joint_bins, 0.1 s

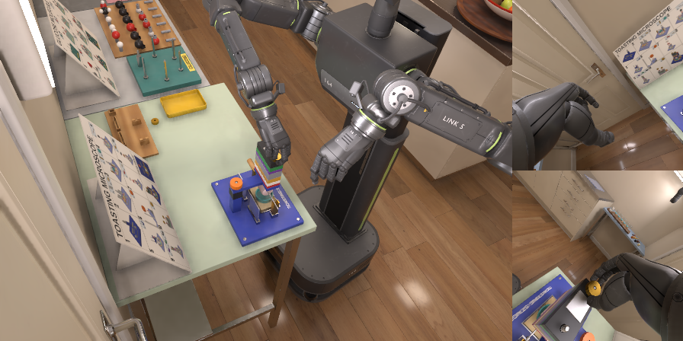R joints 114 22 -109 106 120 -39 -18, 418 71 246, 0 -1 -100, 0 100 -1, 22, tips 9 21 105, 21 55 106, 5 57 106, -8 34 55, -18 33 50. L joints 142 66 -110 112 95 -81 43, 471 280 420, 0 0 -100, -100 4 0, 33, tips 13 -8 105, 12 -70 105, 5 -37 62, -9 -34 56, -18 -32 50. Torso joints 739. Base. Camera 926 606 1046, -41 -50 -76, -81 58 6

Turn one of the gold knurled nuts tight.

137 125 119 133 123 138 144 19 128 128 128 128 128 128 128 128 128 128 128 128 128 128 128 128 128 128 128 128 128 128 103 128 128 128 128 128 128 128 128 128 128 128 128 128 128 128 128 128 128 128
